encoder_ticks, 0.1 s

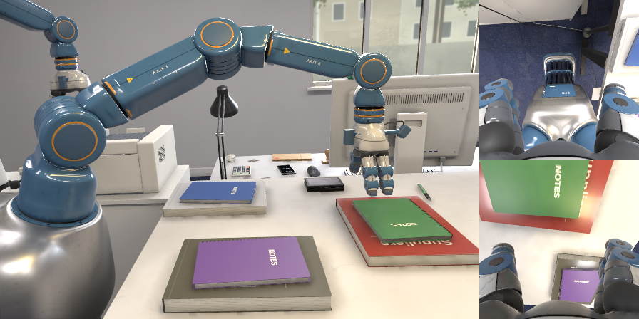R joints 54 45 -58 57 39 74 76, 118 -759 165, -1 0 -100, -100 -8 1, 115, tips 0 -72 115, 15 71 118, -15 71 117. L joints -44 23 -10 105 -14 64 131, 379 -12 296, 0 0 -100, 0 -100 0, 115, tips 0 72 116, 15 -71 117, -15 -71 117. Torso joints 260. Camera -624 -530 425, 96 5 -28, 4 -100 -5
2662,2555,1387,2700,2497,2893,2909,115,0,-72,115,15,71,118,-15,71,117,1551,2311,1930,3241,1890,2780,3540,115,0,72,116,15,-71,117,-15,-71,117,260

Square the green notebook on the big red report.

done
